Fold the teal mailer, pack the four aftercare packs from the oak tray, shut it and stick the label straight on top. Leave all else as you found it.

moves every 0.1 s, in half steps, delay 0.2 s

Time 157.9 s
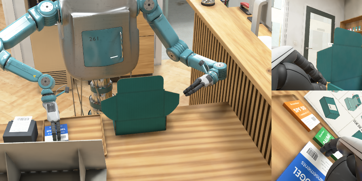C532 R410775613500600500522500402096t515480618i521616617m504618617e342695659 L556748649417549474502550586000t515459624i521449626m504450625e552737735

R500506496i500502499
hold
hold
Rt500501501i500497502m500498502
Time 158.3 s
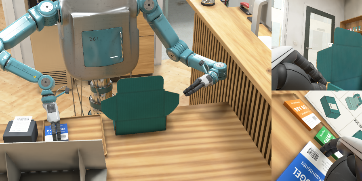C532 R410776613500600500522500402096t515476617i521618617m504618618e342695658 L556748649417549474502550586000t515459624i521449626m504450625e552737735

Rt500508505i500491506m500492506
Ri500493505m500496503
Rt500505501i500498500m500500499
R500500500t501510502i500495501m500499499
Rt500514503i500491502m500496500
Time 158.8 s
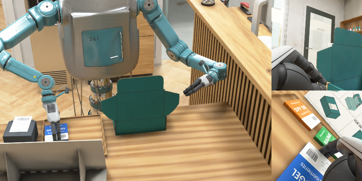C532 R410776613500600500522500402096t515480620i521614620m504614621e342695658 L556748649417549474502550586000t515459624i521449626m504450625e552737735

hold
Ri499490503
Rt500512503m500496501
hold
hold
